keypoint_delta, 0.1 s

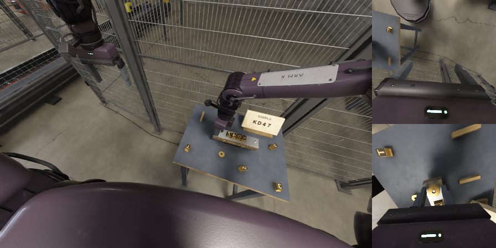R 167 535 333, 0 100 0, 51 0 86, 39. L -270 286 394, 0 100 0, -98 0 19, 110. Base. Camera 621, 0 82 57, 100 0 0

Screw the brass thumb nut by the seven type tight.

R499501500529499492472499509 L500499500500501500500501500 B500500500
